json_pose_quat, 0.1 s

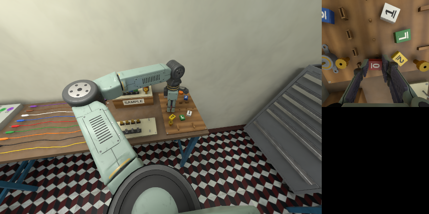R 680 -125 31, 0 0 -100, -99 16 0, 33. Base. Head -7 47. Camera 235 -10 516, 68 -8 -73, -12 -99 0
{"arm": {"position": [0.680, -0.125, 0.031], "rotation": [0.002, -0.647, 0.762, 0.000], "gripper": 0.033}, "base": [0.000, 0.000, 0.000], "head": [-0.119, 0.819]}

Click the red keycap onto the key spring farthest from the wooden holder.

{"arm": {"position": [0.677, -0.120, 0.061], "rotation": [0.002, -0.670, 0.742, 0.000], "gripper": 0.022}, "head": [-0.119, 0.817]}
